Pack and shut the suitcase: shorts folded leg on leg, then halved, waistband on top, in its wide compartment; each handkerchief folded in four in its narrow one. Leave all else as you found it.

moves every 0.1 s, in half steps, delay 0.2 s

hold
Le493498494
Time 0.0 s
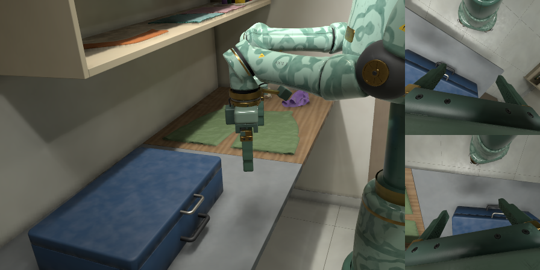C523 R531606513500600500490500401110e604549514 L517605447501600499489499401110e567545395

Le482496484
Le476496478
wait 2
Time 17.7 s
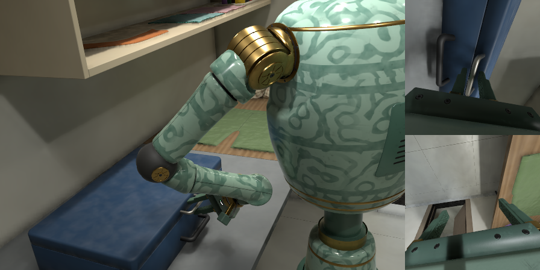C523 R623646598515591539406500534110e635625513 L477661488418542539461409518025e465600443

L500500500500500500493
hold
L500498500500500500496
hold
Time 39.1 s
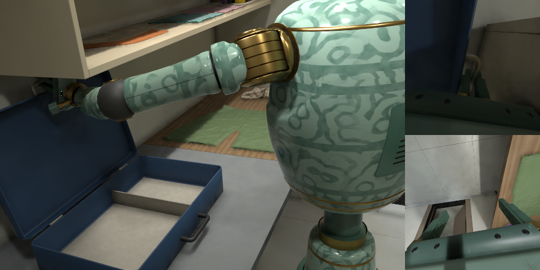C523 R623646598515591539406500534110e635625513 L366570538413473541525404489010e448566454

L491504504501500497500
L492504506503500496500
L492504506503500496500
L492504506501500497500
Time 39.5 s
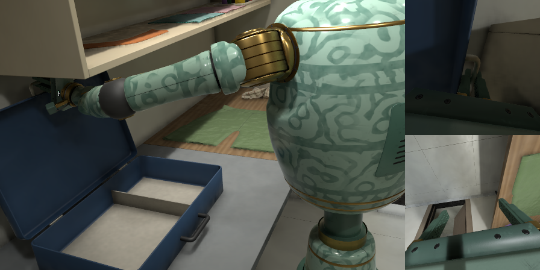C523 R623646598515591539406500534110e635625513 L363571539412476541522403490010e448566457

L492504506501500497500
L492504506501500497500
L492504506503500496500
L492504506503500496500
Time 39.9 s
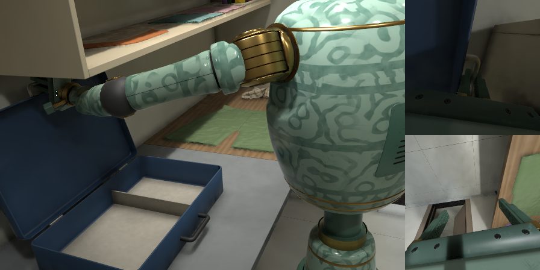C523 R623646598515591539406500534110e635625513 L361572540412478541520402491010e448566459

L492504506503500496500
L492504506501500497500
L492504506501500497500
L494504505501500497500
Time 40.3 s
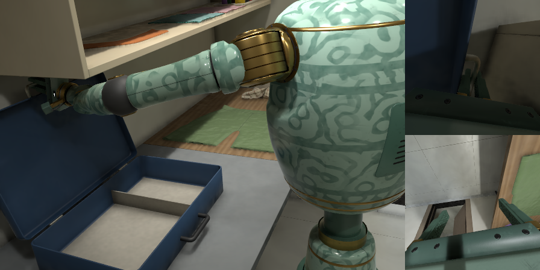C523 R623646598515591539406500534110e635625513 L359573541411481542518402492010e449565461

L494504505503500496500
L492506506503500496500
L492506506503500496500
L488508508
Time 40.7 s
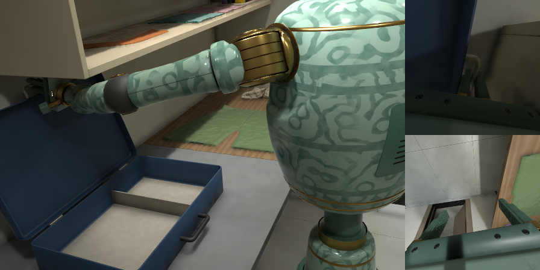C523 R623646598515591539406500534110e635625513 L357574542411482542516402493010e449565464

L486508509500500496500
L488510508500500496500
L490510507
L490510507502500495500
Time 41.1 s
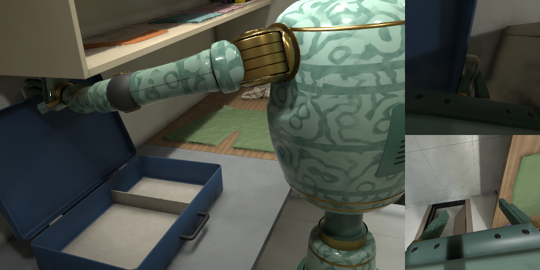C523 R623646598515591540406500534110e635625513 L355574543410485542514401494010e450565467

L503500501502500499500
hold
hold
hold
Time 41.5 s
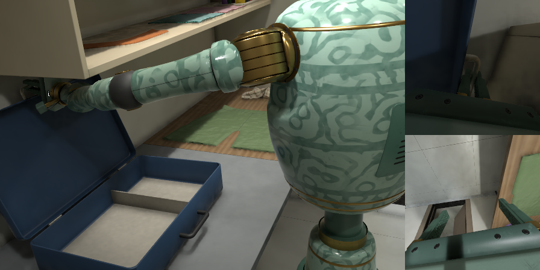C523 R623646598515591539406500534110e635625513 L355575543410485542514401495010e450565467

hold
hold
L502502504504502500500
L505502502
L505500502
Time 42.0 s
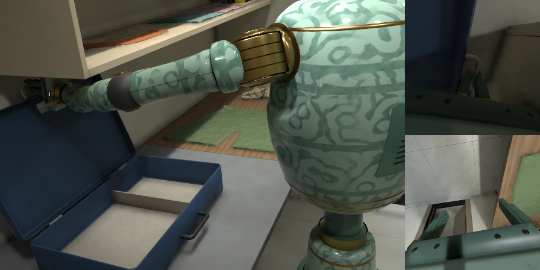C523 R623646598515591539406500534110e635625513 L355574543410485542514401494010e450565466

L504502500
L504502500
L504502500
hold
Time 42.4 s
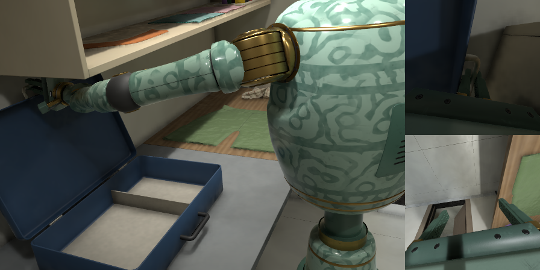C523 R623646598515591539406500534110e635625513 L356574542410484542514401494010e449565464

hold
hold
L498500501500500500500
hold
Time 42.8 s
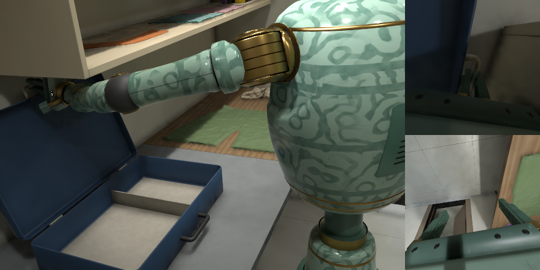C523 R623646598515591539406500534110e635625513 L357574542410484542514401493010e449565463

hold
hold
L497502504501500497510
L500506504500502496508
L516508497
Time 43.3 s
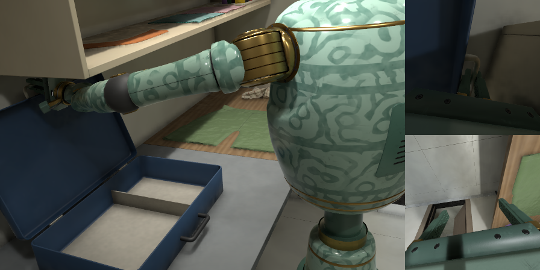C523 R623646598515591539406500534110e635625513 L357574542410484541515401494010e449565463

L535514486
L551518478
L557522475
L554522474
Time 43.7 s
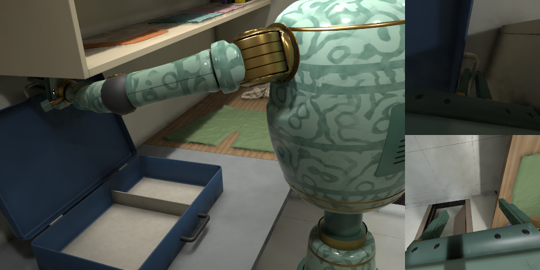C523 R623646598515591539406500534110e635625513 L363573540410486542513401494015e447565455

L549514477
L532516483
L514518491
hold
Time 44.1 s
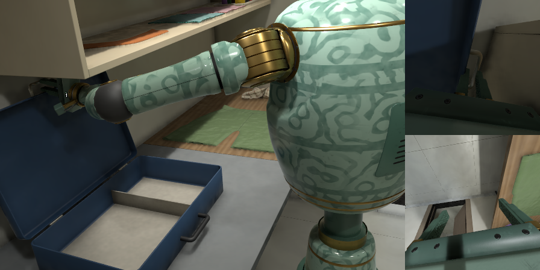C523 R623646598514591539406500534110e635625513 L372574536411484542514401493015e447566447

hold
L496520497
L493522499
L489522501
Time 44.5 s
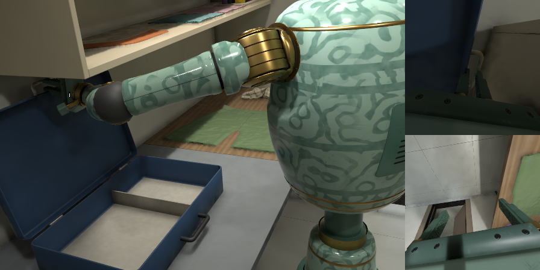C523 R623646598515591539406500534110e635625513 L372574535411484542514401493015e447566447

L487520502
L489520501
L489518501
L489518501
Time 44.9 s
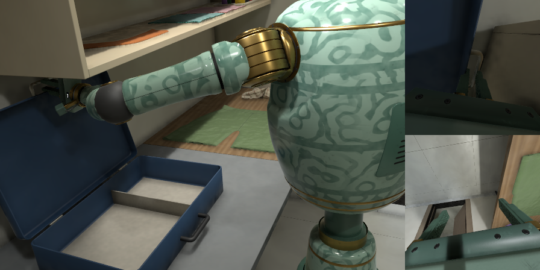C523 R623646598515591539406500534110e635625513 L370574536411484542514401493015e447566449

L489518501
L489518501
L489516501
L491516500
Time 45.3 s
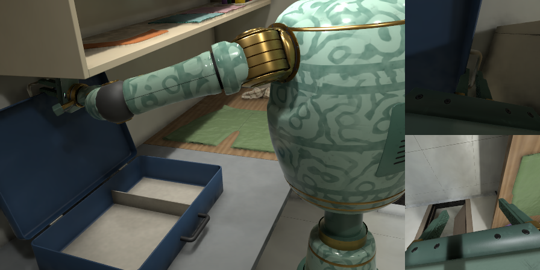C523 R623646598515591539406500534110e635625513 L367575538411484542514401493016e447566451

L491514500
L496512500
L499508498
L501506497
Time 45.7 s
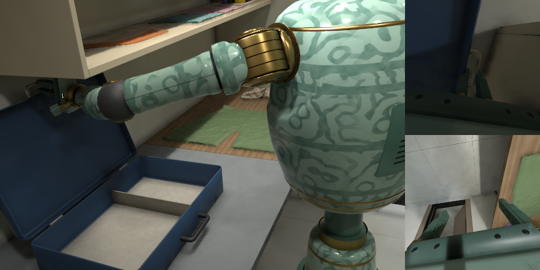C523 R623646598515591539406500534110e635625513 L366575538411485542514401493016e447566453

L501504497
hold
hold
L500502496
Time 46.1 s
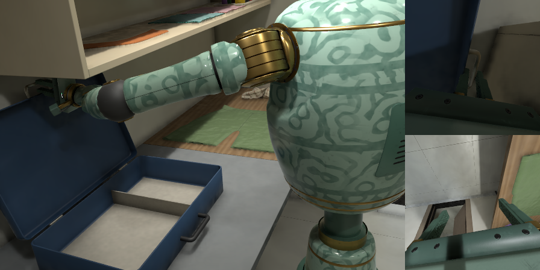C523 R623646598515591539406500534110e635625513 L366575538411485542513401494017e447566453

L499500498
L499496498
L499494498
hold
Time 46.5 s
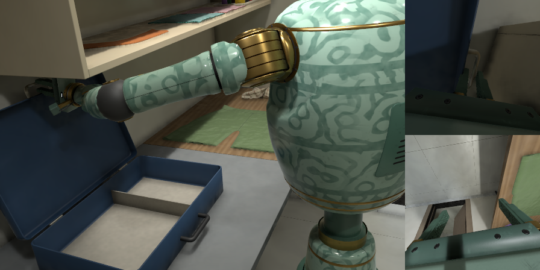C523 R623646598515591539406500534110e635625513 L365575538411486542513401494018e447566453

L503496496
L510498493
L517498490
L525498488
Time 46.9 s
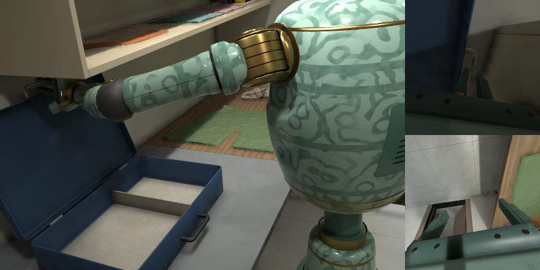C523 R623646598515591539406500534110e635625513 L366574538410486542513401494018e447566451

L531498485e497492475
L536500483
L538500482
L525500488
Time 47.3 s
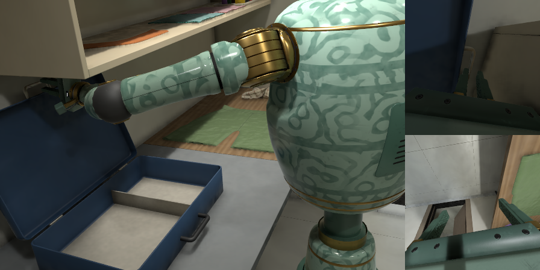C523 R623646598515591539406500534110e635625513 L372574535410486542513401494018e447564446

hold
hold
hold
R490496498498486496460 L529518486496500486540
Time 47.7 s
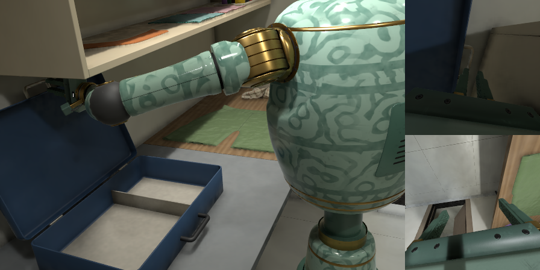C523 R623646598515591539406500534110e635625513 L376574533410486542513401494018e447564443

R481492498496472495460 L559536474491500476540
R477490498496466495470 L569544467487500473534
R477490498495466494500 L569544467487500473500
R475490499495466494500 L570546469486500471500
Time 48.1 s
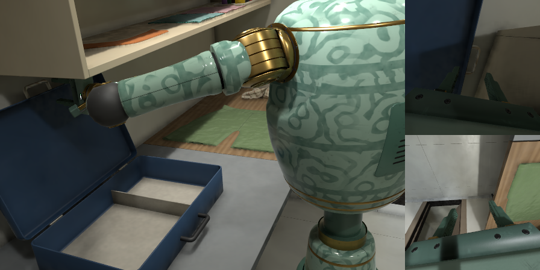C523 R620645598511591539402504519060e637625514 L385580529410501543499400500059e447563436

R475490499495466494500 L568546470486498471500
R476490496495466494500 L562544473485498469500
R476490496495466494500e509496518 L558542477485500469500
R477490498494466496500 L554542479485500469500
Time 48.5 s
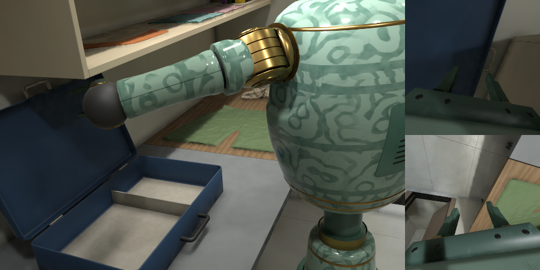C523 R614643597505593538401510490060e638624517 L401591522413527540475404511060e447561429

R477492498494468496500 L554544479485500469500
R477492498495468494500 L554544479487500468500
R476490496495466494500 L553542477487500468500
R476490496495466494500 L555542476485500469500
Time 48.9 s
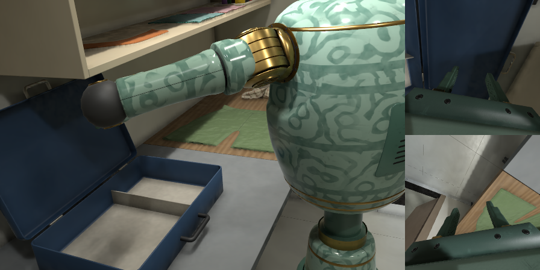C523 R609641597500594535406512468060e639623521 L411599518420547537457412520060e448559427

R477490498495466494500 L556542478485500467500
R477490498496466495500 L556542478485500467500
R476490496496468495500 L556540478485500469500
R478490495495468494500 L557540475485500469500
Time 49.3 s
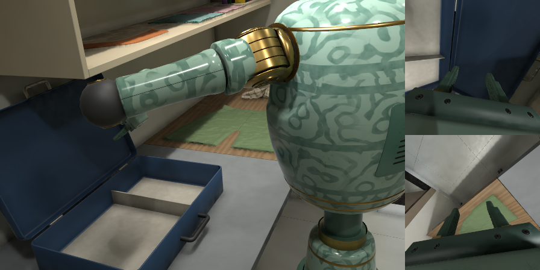C523 R603639597496595530420515442060e638622525 L424610512435570530436429530060e448558425

R479490497495466494500 L555538476485500469500e498492501
R477490498495466494500 L554532479485500469500
R477490498495466494500 L551524482487500468500
R478490495494466496500e507488530 L551522482487500468500
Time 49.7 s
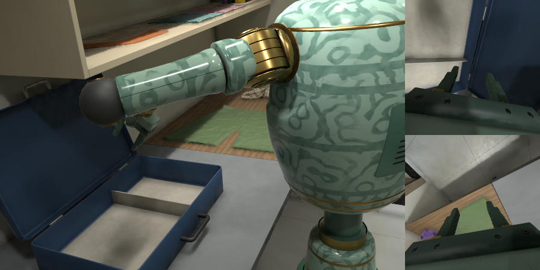C523 R599637596494596526435516426060e636622529 L434616508450584523424445536060e448557425

R478490495494466496500e525482539 L551522482486500471500
R480490496495468494500e530476544 L553520481486500471500
R479490497495468494500e528474544 L551520482485500469500
R478490495495466494500e527472547 L551520482485500469500
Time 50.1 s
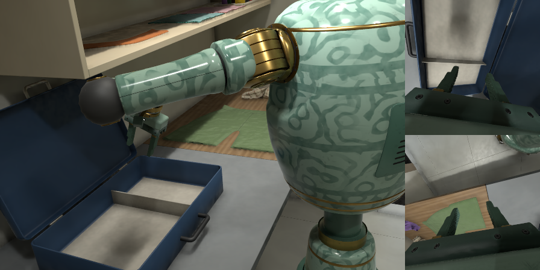C523 R594635595492598520456515411060e639618537 L445621504470594514414467540060e447557426

R478490495493466494500e524470546 L551520482485500469500
R479490497494468496500e519468544 L551518480486500471500
R479490497496468495500e513468542 L549518481487500473500
R480490496496466495500e509468542 L532512487491500482500
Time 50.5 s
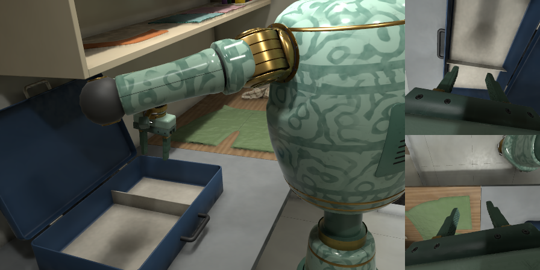C523 R589633595492599514480513403060e644612547 L456626500492600503410491542060e447558428

R479488497495466494500e505468539
R479488497493466494500e500468538 L500498500
R478488495494466496500e497468537
R480490496496466495500e497470535
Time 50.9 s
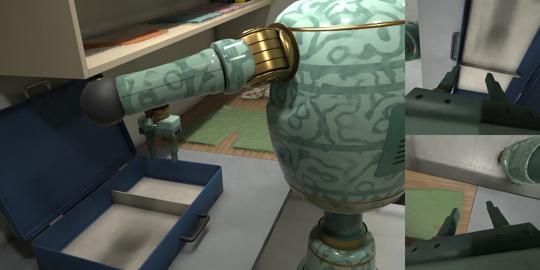C523 R584631594494599509506509401060e645605556 L460627498500600499409500542060e447559429

R480490496496468495500e491470533
R480490496495468494500e489470532
R479488497493466494500e485470529
R479488497494466496500e484470527
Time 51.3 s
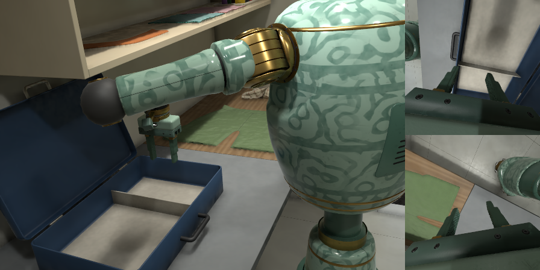C523 R579629593498600503534504406060e644598563 L460627498500600499409500542060e447559429

R480490496496470495500e485472525
R489494496498482496500e490482516
hold
R500498500498498501500
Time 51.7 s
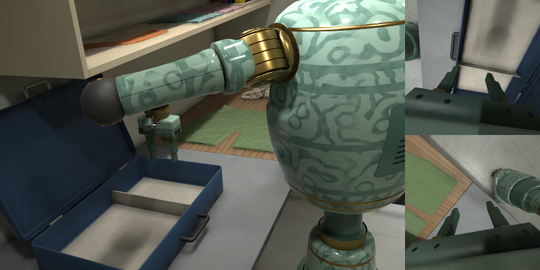C523 R576627593501600500550500413060e641593568 L460627498500600499409500542060e447559429

hold
R500500500
hold
hold
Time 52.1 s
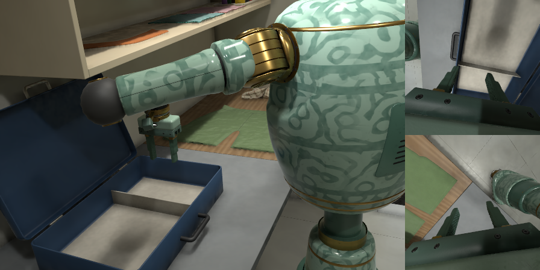C523 R576627593500600500551499414060e641592568 L460627498500600499409500542060e447559429

L502500499
L502502499
hold
L499500498
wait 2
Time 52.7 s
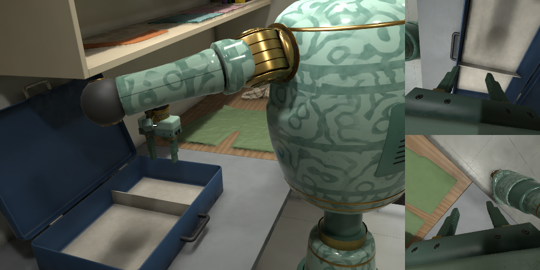C523 R576627593500600500551500414060e641593568 L460627498500600499409500542060e447559429

B500499500
B500496502
B501491504
L503498501 B501487506
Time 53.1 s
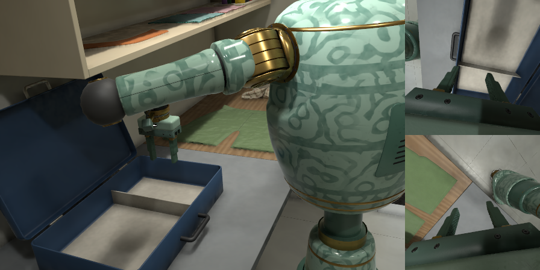C523 R576627593500600500551500414060e641593568 L460628498500600500409500542060e448559429

B502482508
B502477510
B503473512
B503469514
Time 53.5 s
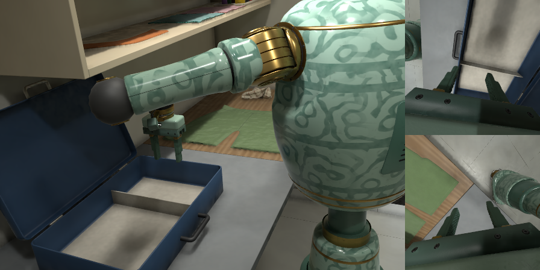C523 R579627597500600500552500415060e645593574 L465627499500600500408500540060e455559430

B503465515
B504461517
B504458519
B505454520
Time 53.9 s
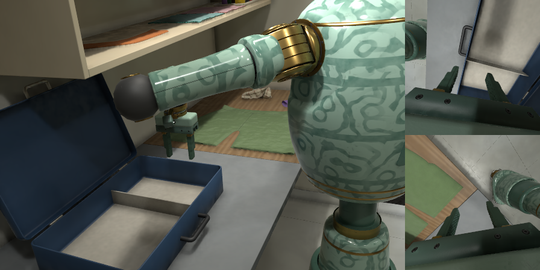C523 R585627606500600500557500418060e652593586 L477627503500600500407500536060e468559433

B505451522
B506448523
B506445524
B506442525
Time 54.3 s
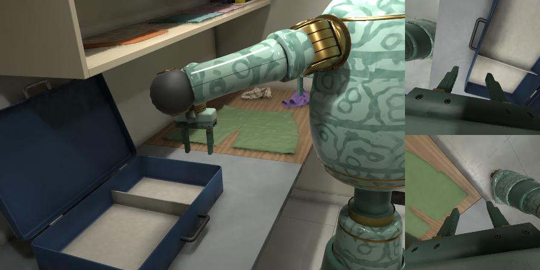C523 R592627617500600500561500421060e661593603 L489627508500600500405500530060e488559439

B506441527
B507439528
B507437528
B507435528
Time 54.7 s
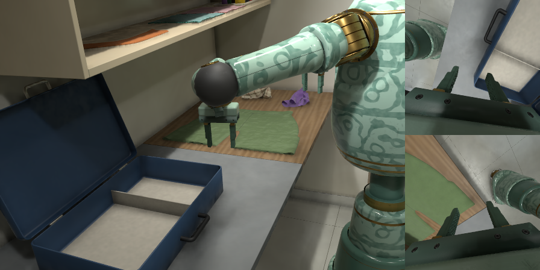C523 R601627632500600500567500426060e670593624 L507627516500600499403500523060e511559447

B507435528
B507434529
B507434530
B508435529
